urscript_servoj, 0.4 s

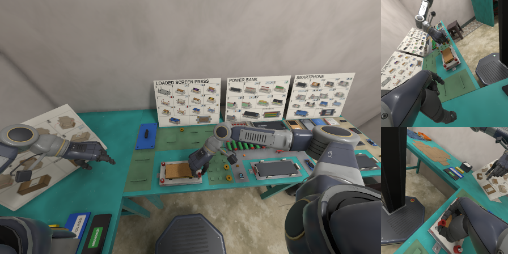R joints 44 75 -107 101 109 -61 -57, 320 -63 92, -17 -5 -99, -31 95 1, 5, tips 15 32 124, 16 59 125, 7 45 62, -10 43 56, -22 42 50. L joints 90 80 -91 96 116 -80 -78, 364 341 169, 0 -1 -100, -17 99 -1, 51, tips 15 -2 124, 15 -92 126, 6 -44 74, -10 -40 66, -21 -39 59. Torso joints 610. Base. Camera 111 -6 666, 65 -6 -76, -8 -100 0
servoj([0.7608, 1.3060, -1.8650, 1.7577, 1.9049, -1.0604, -1.0009]) # right
rq_move(242) # right
set_thumb([0.015, 0.032, 0.124]) # right
set_index([0.016, 0.059, 0.125]) # right
set_middle([0.007, 0.045, 0.062]) # right
set_ring([-0.010, 0.043, 0.056]) # right
set_little([-0.022, 0.042, 0.050]) # right
servoj([1.5742, 1.3904, -1.5962, 1.6711, 2.0227, -1.3970, -1.3603]) # left
rq_move(120) # left
set_thumb([0.015, -0.002, 0.124]) # left
set_index([0.015, -0.092, 0.126]) # left
set_middle([0.006, -0.044, 0.074]) # left
set_ring([-0.010, -0.040, 0.066]) # left
set_little([-0.021, -0.039, 0.059]) # left
set_torso([0.610])
set_base([0.000, 0.000, 0.0000])

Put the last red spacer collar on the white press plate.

servoj([0.7626, 1.2963, -1.8712, 1.7493, 1.8994, -1.0587, -1.0113]) # right
rq_move(255) # right
set_thumb([0.016, 0.041, 0.121]) # right
set_index([0.018, 0.050, 0.122]) # right
set_thumb([0.015, -0.001, 0.124]) # left
set_ring([-0.010, -0.040, 0.065]) # left
set_little([-0.022, -0.040, 0.059]) # left
set_base([0.000, 0.000, 0.0001])
